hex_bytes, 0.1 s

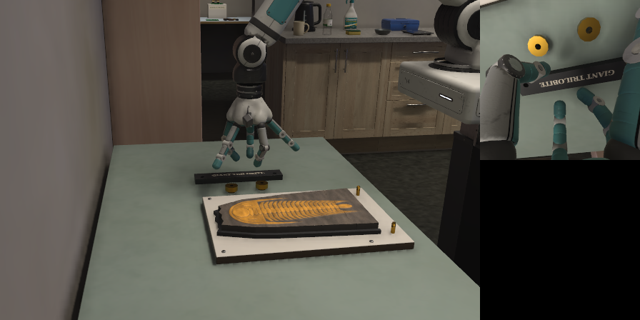R 26 417 1177, 1 100 0, -54 0 84, 49, tips 0 -33 147, 112 -37 130, 19 26 147, -19 26 147, -113 -36 129. Base. Camera 1332, 0 34 94, 100 -1 0

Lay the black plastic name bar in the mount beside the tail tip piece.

83585881680280394AAF4800800800800800800800800800800800800800800800800800800
